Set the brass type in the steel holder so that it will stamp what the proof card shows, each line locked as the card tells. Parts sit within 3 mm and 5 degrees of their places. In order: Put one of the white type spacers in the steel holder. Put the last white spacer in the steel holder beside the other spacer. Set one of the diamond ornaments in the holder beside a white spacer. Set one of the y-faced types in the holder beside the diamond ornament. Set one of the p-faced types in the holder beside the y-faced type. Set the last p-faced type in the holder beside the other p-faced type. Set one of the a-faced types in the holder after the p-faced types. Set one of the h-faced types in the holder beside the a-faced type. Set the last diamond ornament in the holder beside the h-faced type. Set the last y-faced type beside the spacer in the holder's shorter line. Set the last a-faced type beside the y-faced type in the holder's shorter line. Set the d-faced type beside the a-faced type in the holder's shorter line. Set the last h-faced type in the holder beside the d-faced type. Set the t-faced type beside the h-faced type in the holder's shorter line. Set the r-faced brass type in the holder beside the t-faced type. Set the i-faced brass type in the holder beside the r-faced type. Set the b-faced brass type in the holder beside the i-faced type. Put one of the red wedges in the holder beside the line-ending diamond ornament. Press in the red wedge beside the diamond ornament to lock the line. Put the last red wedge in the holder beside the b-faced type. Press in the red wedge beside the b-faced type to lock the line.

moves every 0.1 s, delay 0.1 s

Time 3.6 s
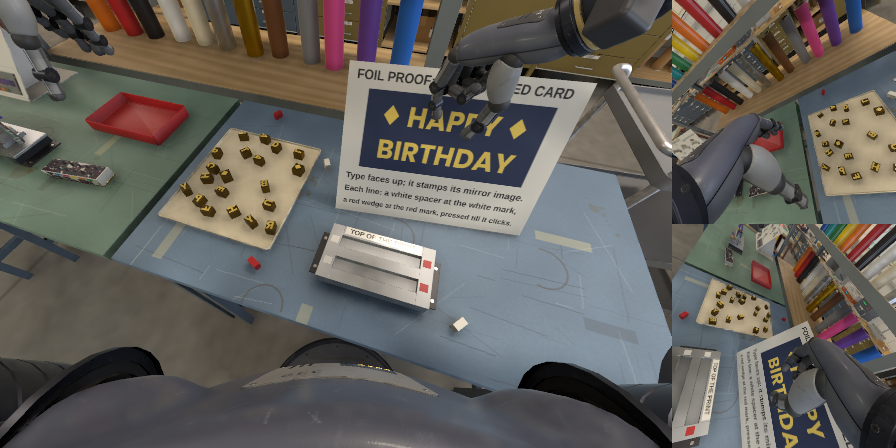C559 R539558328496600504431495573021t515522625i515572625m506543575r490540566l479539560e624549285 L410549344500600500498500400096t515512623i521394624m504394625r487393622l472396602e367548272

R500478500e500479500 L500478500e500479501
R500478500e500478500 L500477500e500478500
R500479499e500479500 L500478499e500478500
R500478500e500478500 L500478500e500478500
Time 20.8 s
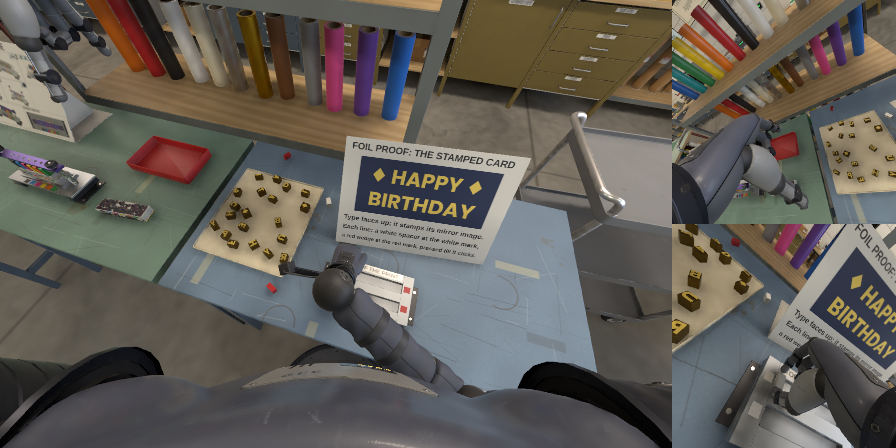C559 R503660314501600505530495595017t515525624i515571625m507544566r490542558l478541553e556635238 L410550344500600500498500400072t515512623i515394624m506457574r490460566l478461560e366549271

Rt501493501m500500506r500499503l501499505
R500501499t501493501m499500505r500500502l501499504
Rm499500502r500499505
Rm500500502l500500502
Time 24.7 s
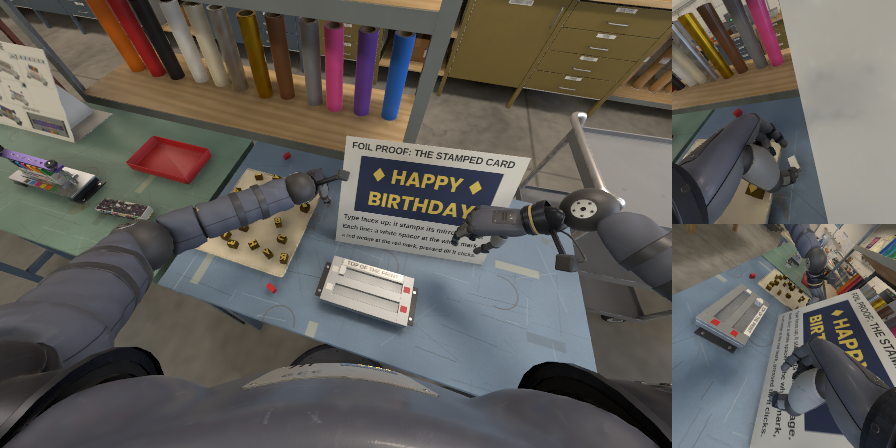C559 R577638320495600501407495537021t515522625i515572626m507543574r490540566l479539559e634580242 L491659374529595510517505402020t515478624i516428626m506457575r490460566l479461560e415603300

L501518499
L501516499
L500511500
hold
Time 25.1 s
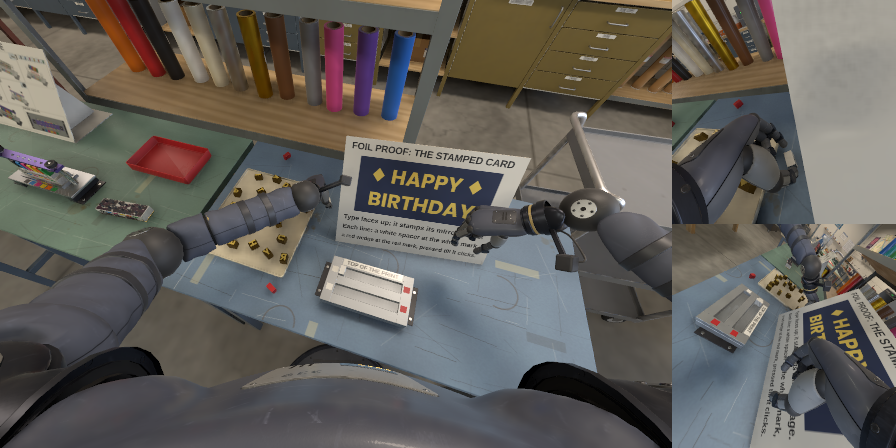C559 R577638320495600501407495537021t515522625i515572626m507543574r490540566l479539559e633579242 L492666374529595512524505403020t515478624i516428626m506457575r490460566l479461560e418606298

hold
hold
L500491500
L500483500
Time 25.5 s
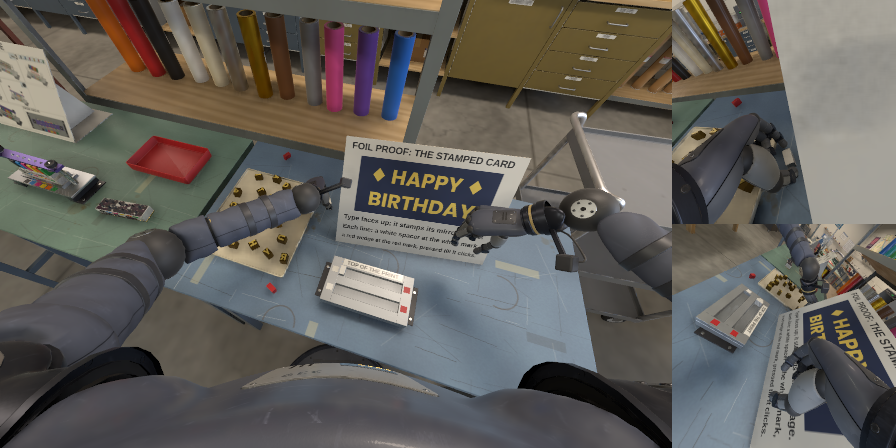C559 R577638320495600501407495537021t515522625i515572626m507543574r490540566l479539559e634579242 L492666374529595512524505403020t515478624i516428626m506457575r490460566l479461560e418606298

L499481500
L499484500e495493504
L500490500e497494503
hold
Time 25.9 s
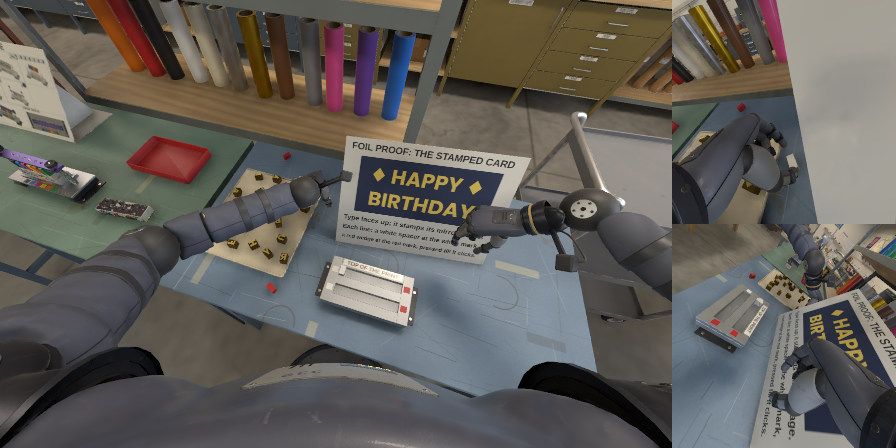C559 R577638320495600501407495537021t515522625i515572626m507543574r490540566l479539559e634579242 L492659374529595512524505403020t515478624i516428626m506457575r490460566l479461560e416603300

hold
L500500500
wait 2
L500508499
L501515499
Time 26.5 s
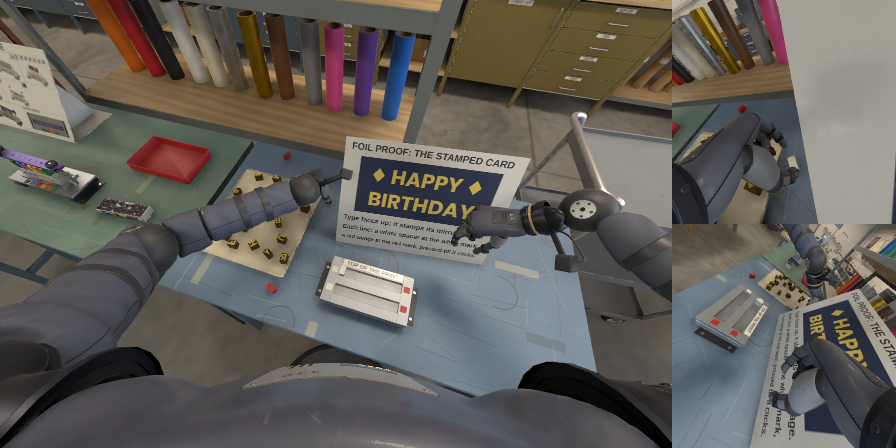C559 R577639320495600501407495537021t515522625i515572626m507543574r490540566l479539559e634580242 L492659374529595512524505403020t515478624i516428626m506457575r490460566l479461560e417604300

L501519499
L500517500
L500511500
hold
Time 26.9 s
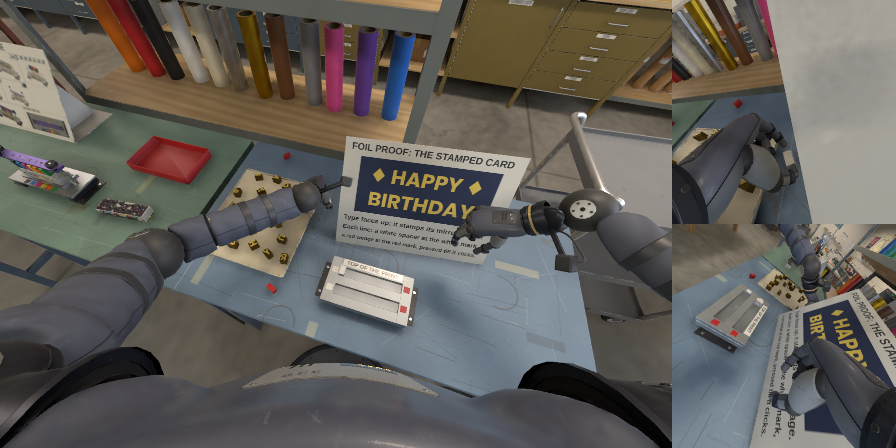C559 R577639320495600501407495537021t515522625i515572626m507543574r490540566l479539559e633580242 L492666374529595512524505403020t515478624i516428626m506457575r490460566l479461560e419607298

hold
hold
L499491499
L499483500
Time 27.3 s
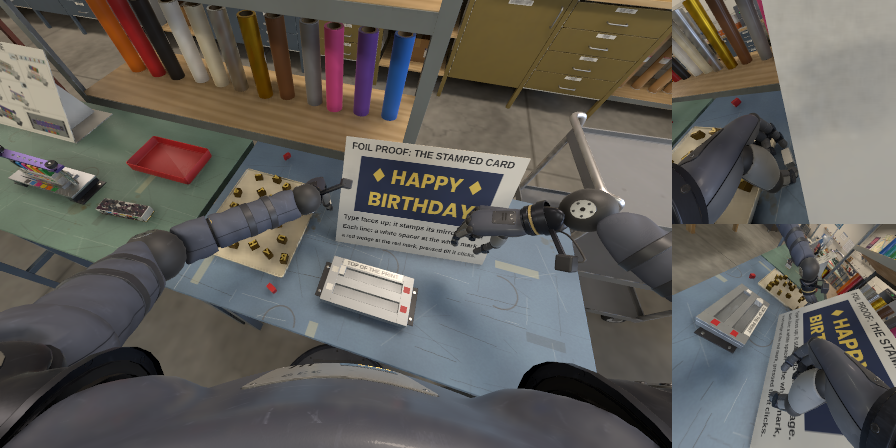C559 R577639320495600501407495537021t515522625i515572626m507543574r490540566l479539559e633580242 L492665374529595512524505403020t515478624i516428626m506457575r490460566l479461560e418606298

L500481500e495492505
L500484500e496493505
Le497496503
L500497500
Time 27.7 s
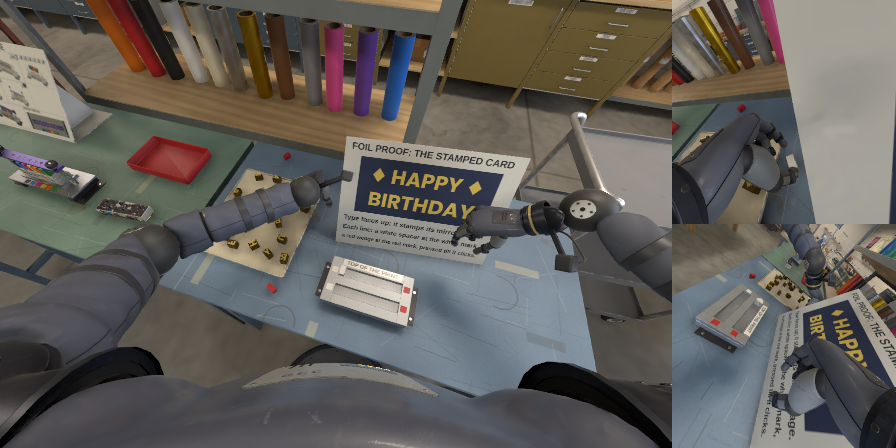C559 R577639320495600501407495537021t515522625i515572626m507543574r490540566l479539559e633580242 L492659374529595512524505403020t515478624i516428626m506457575r490460566l479461560e417604300

hold
hold
hold
L500508500
L500515500
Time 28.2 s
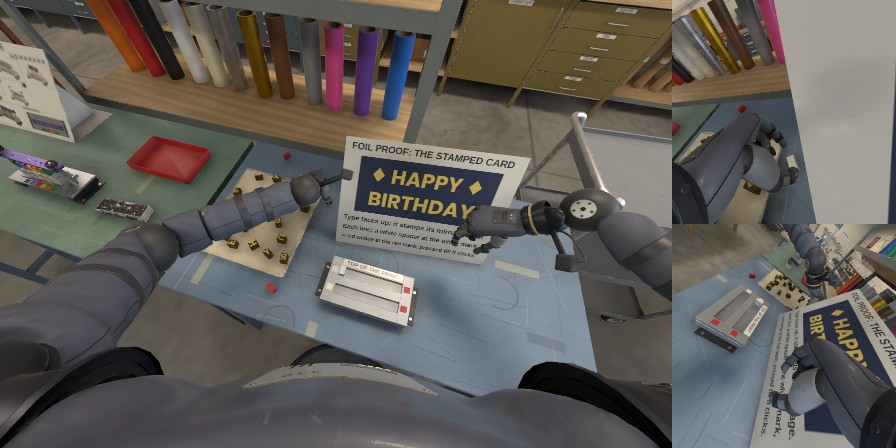C559 R577639320495600501407495537021t515522625i515572626m507543574r490540566l479539559e634580242 L492659374529595512524505403020t515478624i516428626m506457575r490460566l479461560e417604300

L500519499
L500517500
L500511500
hold
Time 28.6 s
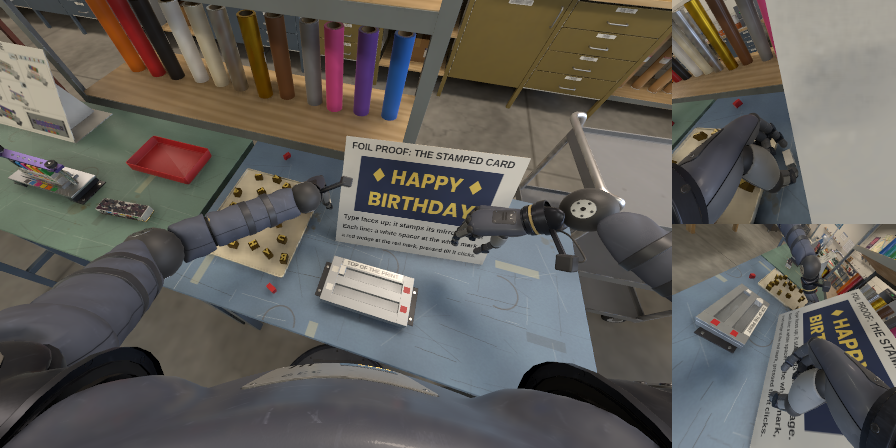C559 R577639320495600501407495537021t515522625i515572626m507543574r490540566l479539559e634580242 L492666374529595512524505403020t515478624i516428626m506457575r490460566l479461560e419606298

hold
hold
L500491500
L500483500
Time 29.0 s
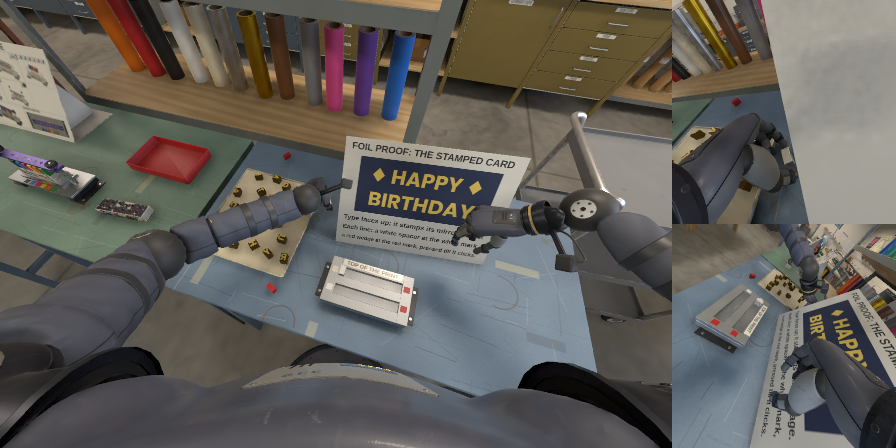C559 R577639320495600501407495537021t515522625i515572626m507543574r490540566l479539559e634580242 L492665374529595512524505403020t515478624i516428626m506457575r490460566l479461560e419606298

L499481500
L499484500e496492505
L500490501
hold
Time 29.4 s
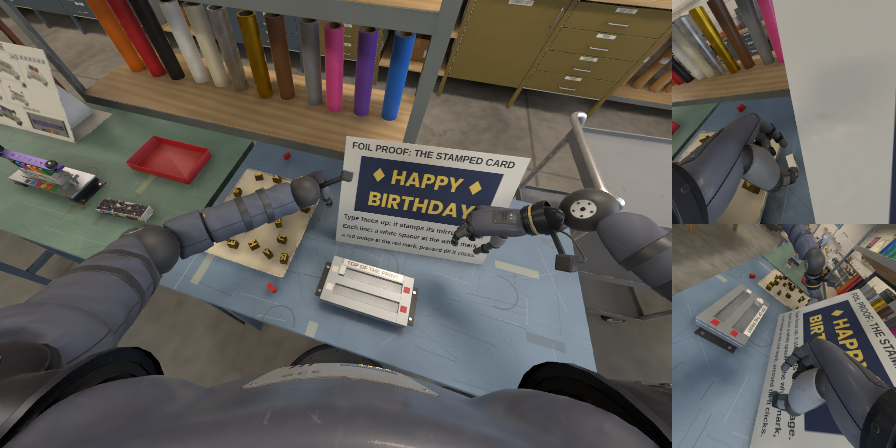C559 R577639320495600501407495537021t515522625i515572626m507543574r490540566l479539559e634580242 L492659374529595512524505403020t515478624i516428626m506457575r490460566l479461560e417604300

L500501499
hold
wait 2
L500507500500500501500
L500515499500501501500
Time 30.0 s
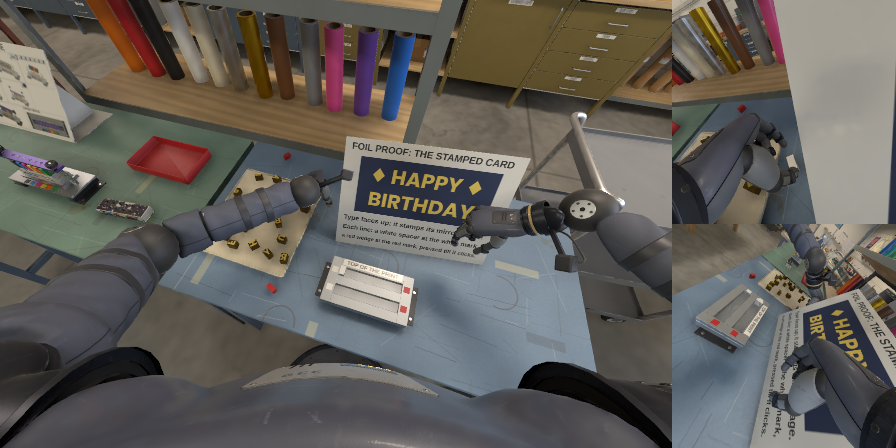C559 R577639320495600501407495537021t515522625i515572626m507543574r490540566l479539559e633580242 L492659374529595512524505403020t515478624i516428626m506457575r490460566l479461560e417604300

L500518499
L500516500
L500510500
hold
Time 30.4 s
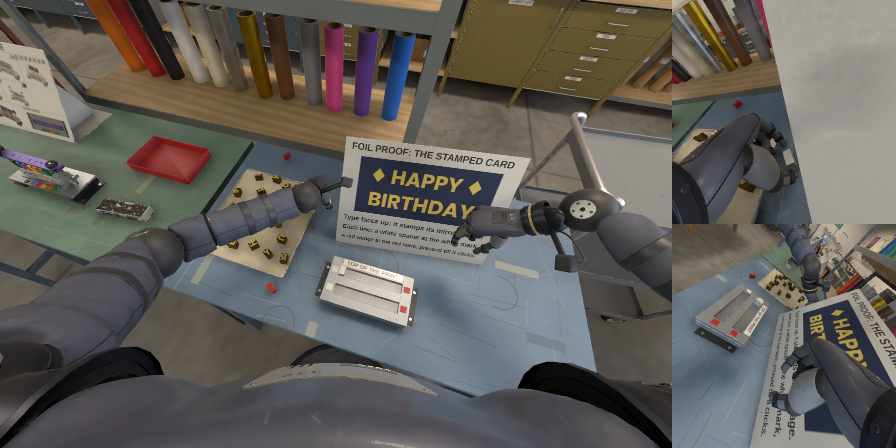C559 R577639320495600501407495537021t515522625i515572626m507543574r490540566l479539559e633580242 L492666374528595511523505403020t515478624i516428626m506457575r490460566l479461560e419606298

hold
hold
L499491500
L499483500
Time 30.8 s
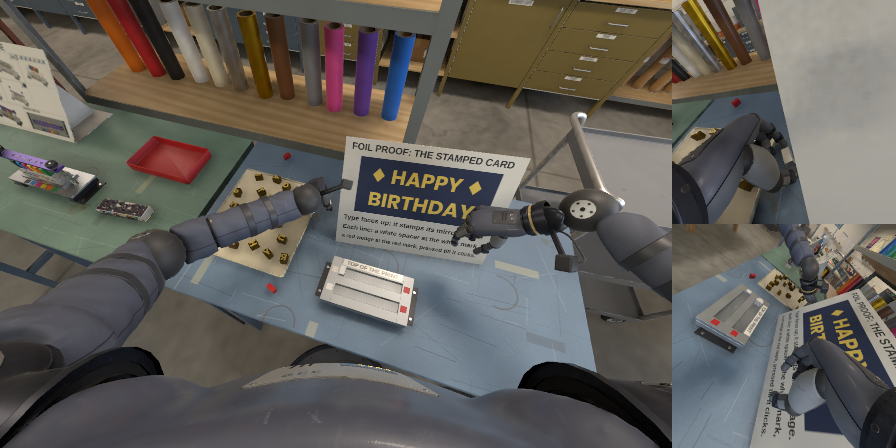C559 R577639320495600501407495537021t515522625i515572626m507543574r490540566l479539559e633580242 L492665373528595512523505403020t515478624i516428626m506457575r490460566l479461560e418606298

L500481500
L500485500e496493505
L500490500
hold
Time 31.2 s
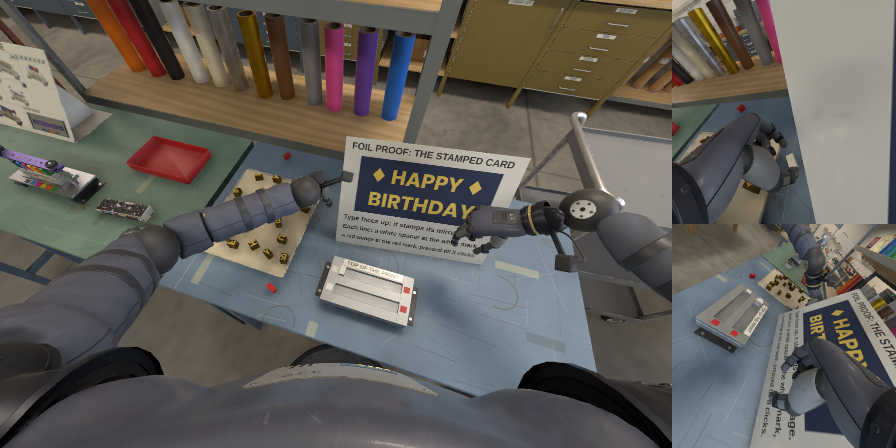C559 R577639320495600501407495537021t515522625i515572626m507543574r490540566l479539559e633580242 L492659374528595512523505403020t515478624i516428626m506457575r490460566l479461560e417604300

hold
hold
L500500500
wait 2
L500508501
L500515501
L500519500500500499500
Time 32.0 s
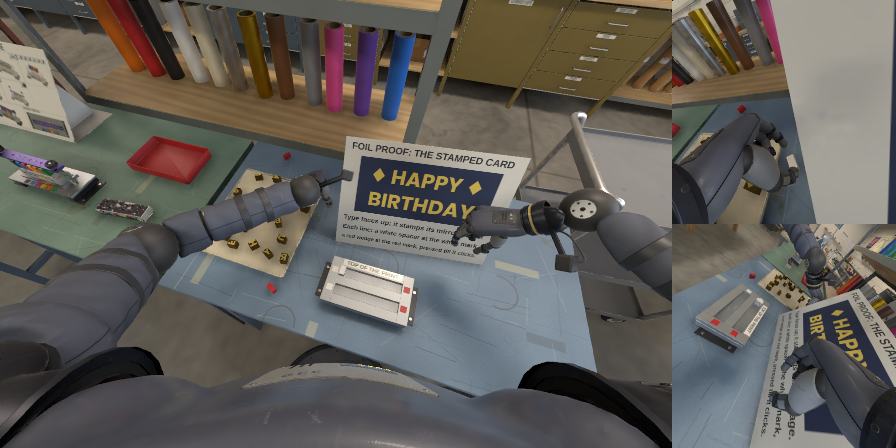C559 R577639320495600501407495537021t515522625i515572626m507543574r490540566l479539559e634580242 L492661374528595511523505403020t515478624i516428626m506457575r490460566l479461560e418605299

L500517500
L500510500
hold
hold
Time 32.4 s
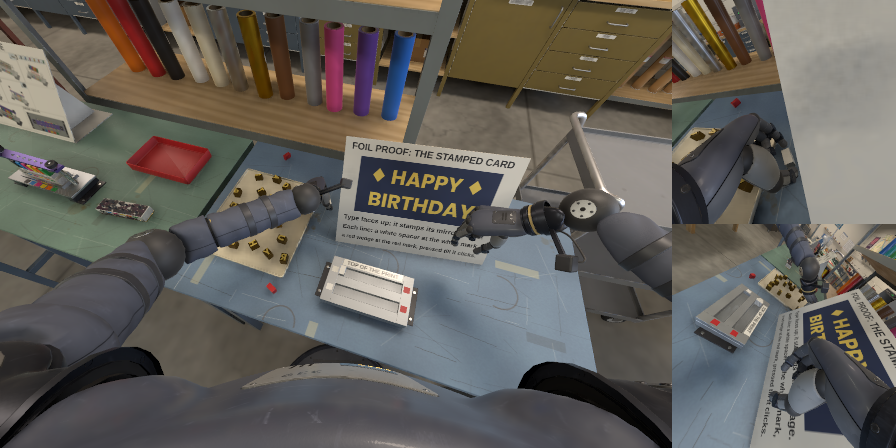C559 R577639320495600501407495537021t515522625i515572626m507543574r490540566l479539559e634580242 L492667374529595512523505403020t515478624i516428626m506457575r490460566l479461560e419606298

L500491500
L500483500
L499481500
L499485500e495492505
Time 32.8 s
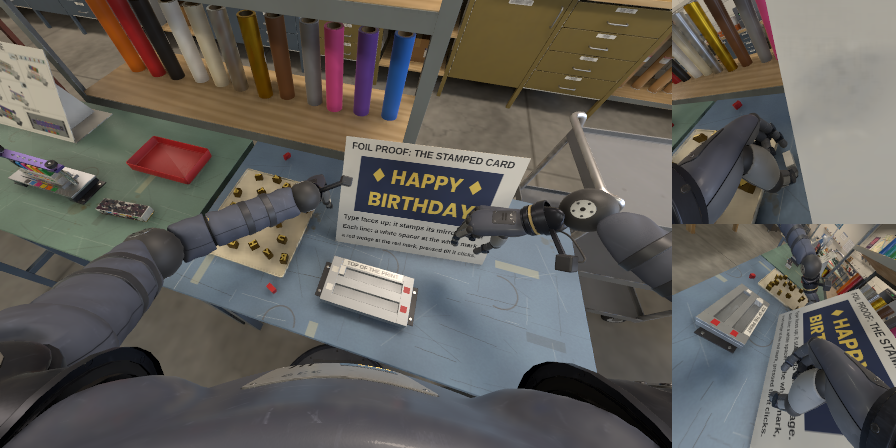C559 R577639320495600501407495537021t515522625i515572626m507543574r490540566l479539559e633580242 L492662374529595512523505403020t515478624i516428626m506457575r490460566l479461560e417605299

L499490500
hold
hold
hold
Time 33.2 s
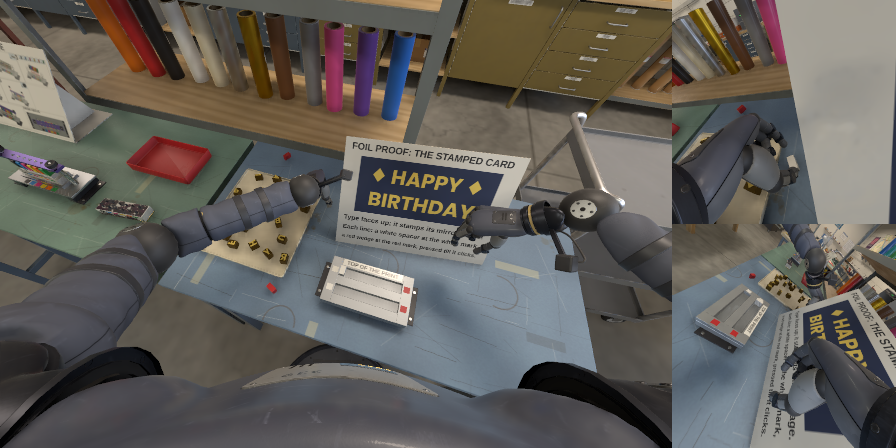C559 R577639320495600501407495537021t515522625i515572626m507543574r490540566l479539559e633580242 L492659374529595512523505403020t515478624i516428626m506457575r490460566l479461560e416603300

hold
L501508500500498500500
L501515500500496501500
L501519499
L500517500500499500500
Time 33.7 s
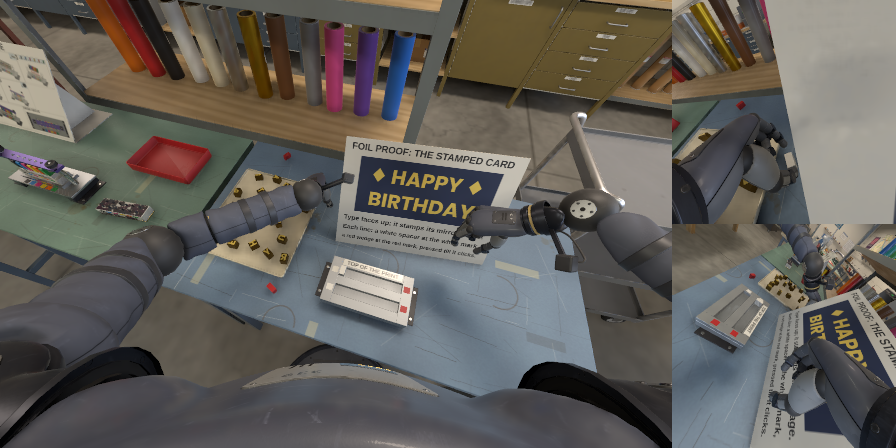C559 R577639320495600501407495537021t515522625i515572626m507543574r490540566l479539559e633580242 L492664374528595513526505404020t515478624i516428626m506457575r490460566l479461560e419606299

L500510500
L499503500
hold
hold
L500491500
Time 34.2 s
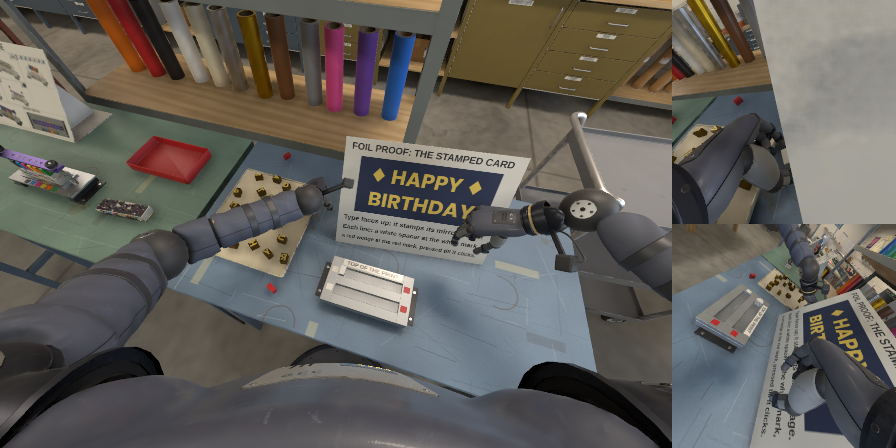C559 R577639320495600501407495537021t515522625i515572626m507543574r490540566l479539559e634580242 L492667374528595512527505404020t515478624i516428626m506457575r490460566l479461560e420607298

L500483500
L500481500
L500485499
L500491500
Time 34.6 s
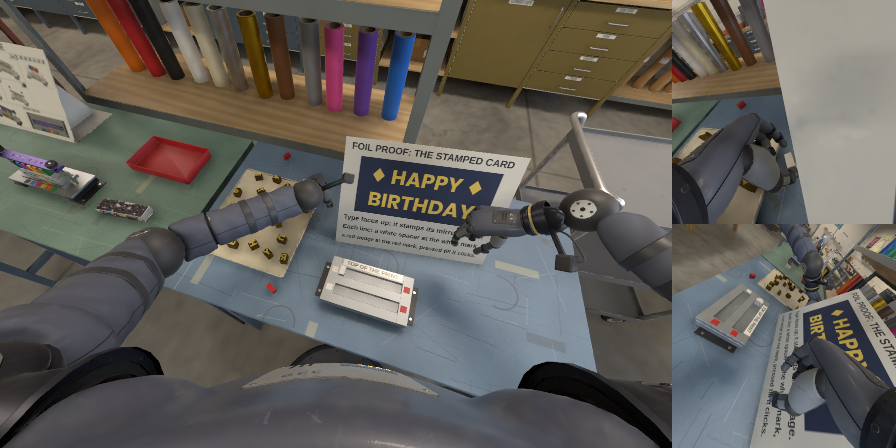C559 R577639320495600501407495537021t515522625i515572626m507543574r490540566l479539559e634580242 L492660374528595513527505404020t515478624i516428626m506457575r490460566l479461560e418605299

hold
L500499500
hold
hold
hold
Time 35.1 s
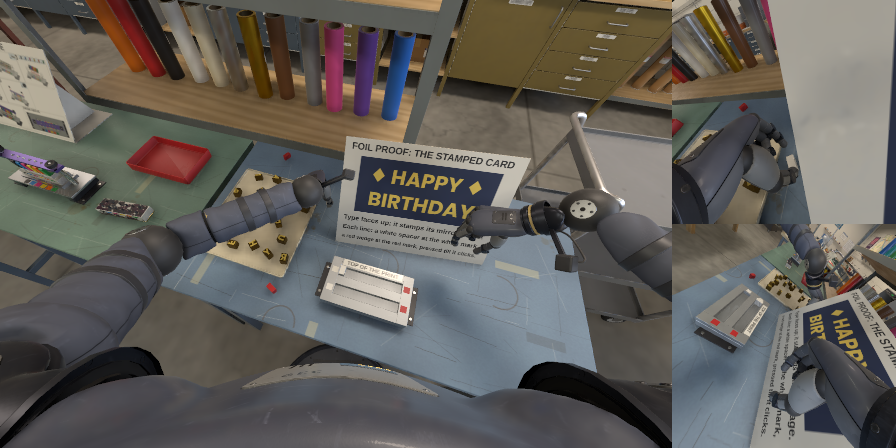C559 R577639320495600501407495537021t515522625i515572626m507543574r490540566l479539559e633580242 L492659374528595512527505404020t515478624i516428626m506457575r490460566l479461560e418605299

L499507501500502500500e499499501
L499515501500503500500
L499518501
L500517499
